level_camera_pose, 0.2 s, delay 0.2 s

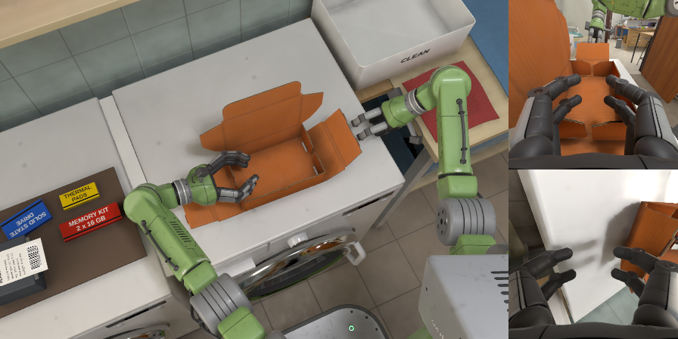R 285 1230 599, -58 81 -4, -73 -54 -41, 54, tips 18 -35 135, 18 35 135, -18 35 135, -18 -35 134. L -11 1191 469, 91 18 37, 38 1 -93, 35, tips 18 26 146, 18 -26 146, -18 -26 147, -18 26 147. Base. Camera 1274, 0 93 37, 100 0 0
R571807400442581496427446459054t500500500i500500500m500500500r500500500 L497798367591518537538501407035t500500500i500500500m500500500r500500500 B500500500

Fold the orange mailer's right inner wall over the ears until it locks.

R559803395427567486442429461054i500499500m500501500 L498799367592516537537500407036i500499500m500497500r500499500
